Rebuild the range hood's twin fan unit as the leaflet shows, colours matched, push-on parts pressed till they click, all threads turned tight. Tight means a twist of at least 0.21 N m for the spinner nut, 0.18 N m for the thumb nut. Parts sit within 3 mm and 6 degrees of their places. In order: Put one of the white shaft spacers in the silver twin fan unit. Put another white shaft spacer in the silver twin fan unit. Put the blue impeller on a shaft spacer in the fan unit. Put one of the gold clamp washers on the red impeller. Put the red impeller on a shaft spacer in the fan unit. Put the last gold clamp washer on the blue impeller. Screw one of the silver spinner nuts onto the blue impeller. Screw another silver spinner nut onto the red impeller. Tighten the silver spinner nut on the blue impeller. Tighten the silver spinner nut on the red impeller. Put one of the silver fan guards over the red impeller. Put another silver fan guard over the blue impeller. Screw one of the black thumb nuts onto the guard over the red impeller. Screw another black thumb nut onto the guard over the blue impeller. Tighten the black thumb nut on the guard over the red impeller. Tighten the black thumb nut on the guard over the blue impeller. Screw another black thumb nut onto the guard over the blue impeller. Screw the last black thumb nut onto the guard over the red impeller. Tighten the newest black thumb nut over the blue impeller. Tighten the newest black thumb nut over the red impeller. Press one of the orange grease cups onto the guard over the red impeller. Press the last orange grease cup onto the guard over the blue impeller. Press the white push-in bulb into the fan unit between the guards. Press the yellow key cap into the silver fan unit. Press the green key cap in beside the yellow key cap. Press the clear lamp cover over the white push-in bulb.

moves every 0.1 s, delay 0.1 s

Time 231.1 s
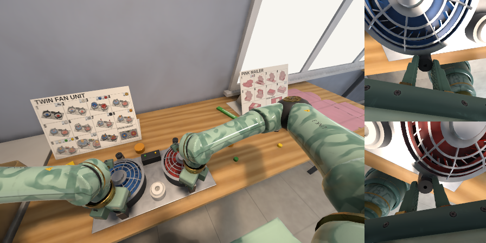C543 R512627303500600502559499580027e581560321 L453628280502600501598499482025e387547259

R500500500499559500500 L500499500500559500500
R500500500500558500500 L500499500500559500500
R500500500500558501500 L500499500500558500500
R500500500500554501500 L501499500500554500500
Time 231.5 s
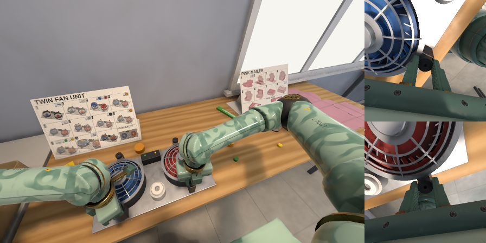C543 R512627303500600501600500507027e580558322 L453628280502600501549500413025e386549258

R500500500500534500500 L501499500500535500500
R500499500500512500500 L501499500500513500500
hold
hold
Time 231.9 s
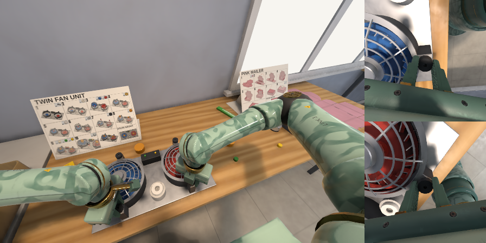C543 R512627303500600501590501457027e580557322 L453628280502600501499501400025e386550257

R500499500500500501510 L500499500500500500510
R500499500500500501508
R500500499500500500500
hold
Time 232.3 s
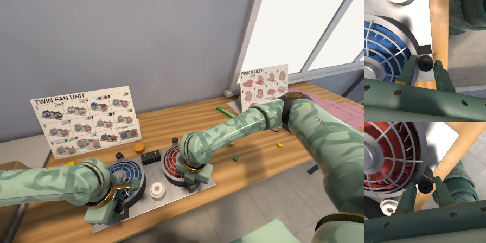C543 R512627303499600501590502456035e580557322 L453628280502600501498501400035e386550257

R500500499500496500500 L500500499500495500500
R501499500500476500500 L501500499500475500500
R501499500500454500500 L501500500500454500500
R500500500500444500500 L500500500500443500500
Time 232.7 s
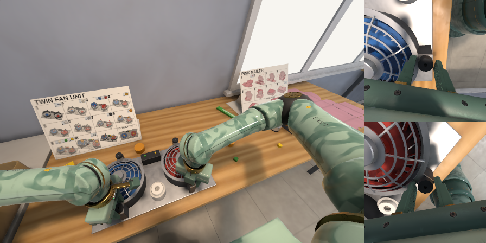C543 R512627303499600501595501470035e581557322 L453628280502600501514500401035e386550257

R500500499500442500500 L500499500500441500500
R500500499501441500500e502508498 L500499499500441500500
R500500500501441500500 L500500499500440500500
R500500500500441500500 L500500500500440500500
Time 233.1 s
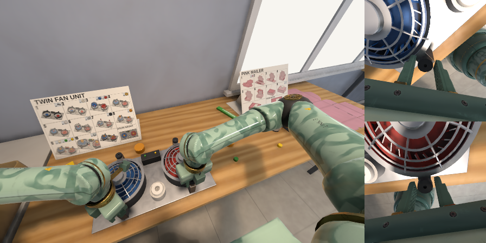C543 R513627303499600501580500560035e581560321 L453628280502600500589499455035e387548258

R500499500500441500500 L500499500500441500500
R500499500501441500500 L500499500500441500500
R500500499501442500500 L501500499500441500500
R500500499500441500500 L501500499500440500500
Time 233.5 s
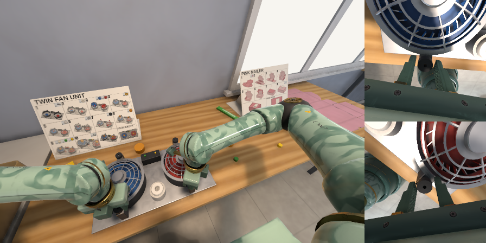C543 R512627303499600502505499600035e582561321 L453628280502600501592498540035e387546259

R500500500500441500500e502507498 L500499500500440500500
R501499500501441500500 L500499500500440500500
R501500499501442500500 L500500499500441500500
R500499500501442500500 L500500499500441500500
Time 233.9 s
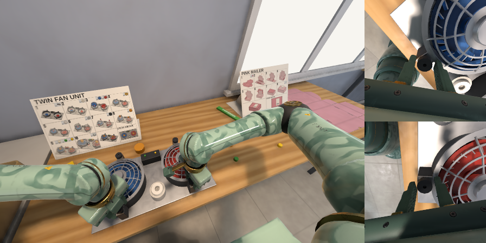C543 R513627303499600501435499576035e582563320 L453627280502600501538499593035e388544260

R500499500500441500500 L500499500500440500500
R500500499500441500500 L500499500500441500500
R500500500501442500500e501508497 L500500500500441499500
R500500500501441500500 L500500499500440499500
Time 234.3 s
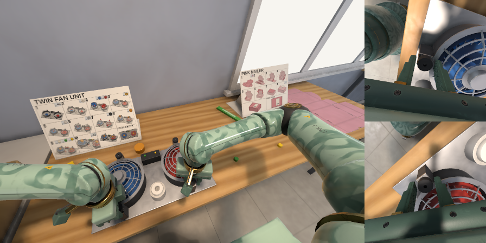C543 R513627303499600501400499500035e583565319 L453627280501600501453500588035e388542260

R500500499500442500500 L500500499500441500500
R500499500500442500500 L501499500500441500500
R501499500500442500500 L501499500500441500500
R500500499500441500500 L500500499500441499500
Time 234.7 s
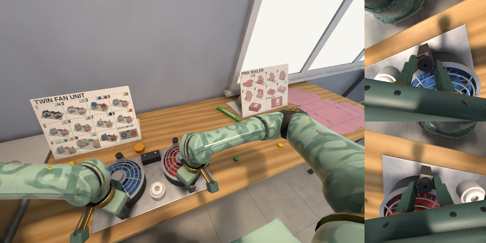C543 R513627303500600501444501417035e583568318 L453627280501600501400501510035e389540261

R500500499501445500465 L500500500500444499465
R500500500501465500500 L500499500500464500500
R500500500500487500500 L500499500500487500500
hold
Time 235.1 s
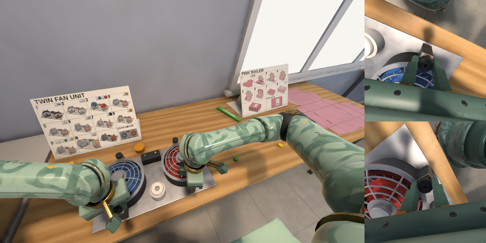C542 R513627303500600502504502400025e583569318 L453628280501600501415501448027e390539262

R500500500500504500500 L500499500500504500500
R501500500500524500500 L500499500500524500500
R501500500500546500500 L500499500500546500500
R501500500500556500500e501497500 L500499500500557500500
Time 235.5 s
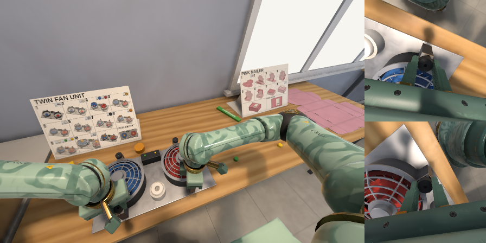C543 R513627303500600502481502402025e583568318 L453628280502600501405502469027e389540261

R500500500500559500500 L500499500500559500500
R500500500500558501500 L500499500500558500500
R500500500500558501500 L500499500500558501500
R500500500500558501500 L500499500500559501500
